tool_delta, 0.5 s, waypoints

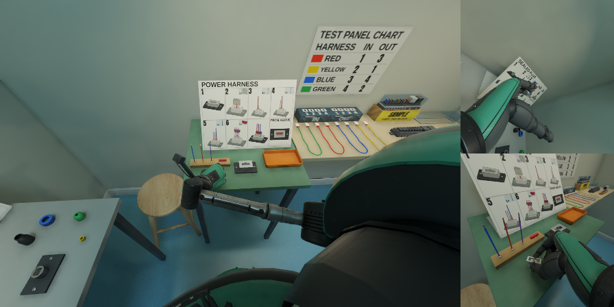R -73 550 395, -29 81 50, 81 -7 59, 1, tips 15 35 124, 16 57 125, 7 44 69, -10 40 61, -21 40 55. L -577 244 -173, -6 -13 99, 98 -20 4, 96, tips 15 12 123, 21 -106 124, 4 -106 125, -13 -107 122, -28 -104 102. Base. Head -29 45. Camera 588, 2 74 67, 100 -2 0

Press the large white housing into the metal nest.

R517502476501500501499t501510497i502490497m500500496r500500496l500501497 L500500500 B500500500
